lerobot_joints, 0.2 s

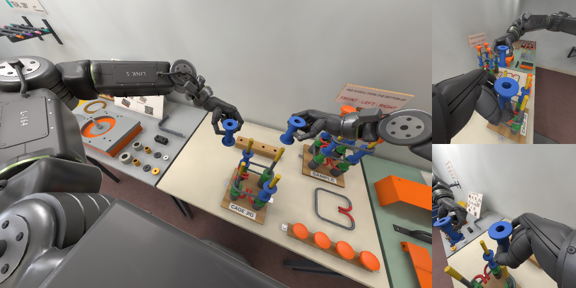R joints 101 56 -101 114 120 -30 33, 474 -49 343, -34 68 -65, 89 45 0, 10, tips 15 23 91, 15 53 92, 6 37 54, -8 35 48, -18 35 44. L joints 111 62 -112 115 -36 48 174, 404 107 333, -52 -44 -73, -64 77 0, 10, tips 14 -22 91, 15 -53 92, 5 -37 54, -8 -35 48, -19 -35 43. Torso joints 797. Base. Camera 126 31 641, 58 25 -78, 40 -92 0
{"right_j1.pos": 100.9, "right_j2.pos": 55.9, "right_j3.pos": -100.9, "right_j4.pos": 113.8, "right_j5.pos": 120.2, "right_j6.pos": -30.0, "right_j7.pos": 32.6, "right_grip.pos": 12, "right_thumb_x.pos": 14.6, "right_thumb_y.pos": 22.8, "right_thumb_z.pos": 90.6, "right_index_x.pos": 15.1, "right_index_y.pos": 53.3, "right_index_z.pos": 92.4, "right_middle_x.pos": 5.5, "right_middle_y.pos": 37.0, "right_middle_z.pos": 54.4, "right_ring_x.pos": -7.9, "right_ring_y.pos": 34.6, "right_ring_z.pos": 48.4, "right_little_x.pos": -18.0, "right_little_y.pos": 34.7, "right_little_z.pos": 43.5, "left_j1.pos": 111.2, "left_j2.pos": 62.2, "left_j3.pos": -112.0, "left_j4.pos": 115.3, "left_j5.pos": -35.9, "left_j6.pos": 47.6, "left_j7.pos": 173.9, "left_grip.pos": 13, "left_thumb_x.pos": 14.4, "left_thumb_y.pos": -22.3, "left_thumb_z.pos": 91.0, "left_index_x.pos": 14.8, "left_index_y.pos": -53.2, "left_index_z.pos": 91.8, "left_middle_x.pos": 5.4, "left_middle_y.pos": -37.5, "left_middle_z.pos": 54.0, "left_ring_x.pos": -8.2, "left_ring_y.pos": -35.4, "left_ring_z.pos": 48.4, "left_little_x.pos": -18.5, "left_little_y.pos": -34.7, "left_little_z.pos": 43.5, "t1.pos": 796.7, "forward.pos": 0.0, "left.pos": 0.0, "turn_left.pos": 0.0}

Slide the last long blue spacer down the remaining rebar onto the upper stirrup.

{"right_j1.pos": 99.2, "right_j2.pos": 54.4, "right_j3.pos": -100.1, "right_j4.pos": 110.7, "right_j5.pos": 121.9, "right_j6.pos": -30.9, "right_j7.pos": 30.2, "right_grip.pos": 0, "right_thumb_x.pos": 14.8, "right_thumb_y.pos": 24.6, "right_thumb_z.pos": 89.7, "right_index_x.pos": 16.1, "right_index_y.pos": 47.3, "right_index_z.pos": 89.4, "right_middle_x.pos": 5.5, "right_middle_y.pos": 37.1, "right_middle_z.pos": 54.3, "right_ring_x.pos": -8.9, "right_ring_y.pos": 35.6, "right_ring_z.pos": 48.4, "right_little_x.pos": -17.8, "right_little_y.pos": 34.7, "right_little_z.pos": 43.4, "left_j1.pos": 109.7, "left_j2.pos": 60.6, "left_j3.pos": -111.6, "left_j4.pos": 112.2, "left_j5.pos": -34.7, "left_j6.pos": 48.4, "left_j7.pos": 172.4, "left_grip.pos": 0, "left_thumb_x.pos": 13.9, "left_thumb_y.pos": -24.3, "left_thumb_z.pos": 89.6, "left_index_x.pos": 15.7, "left_index_y.pos": -48.2, "left_index_z.pos": 90.5, "left_middle_x.pos": 5.5, "left_middle_y.pos": -37.5, "left_middle_z.pos": 53.9, "left_ring_x.pos": -8.4, "left_ring_y.pos": -34.7, "left_ring_z.pos": 49.1, "left_little_x.pos": -18.4, "left_little_y.pos": -34.7, "left_little_z.pos": 43.4, "t1.pos": 796.7, "forward.pos": -20.0, "left.pos": -0.3, "turn_left.pos": -0.1}
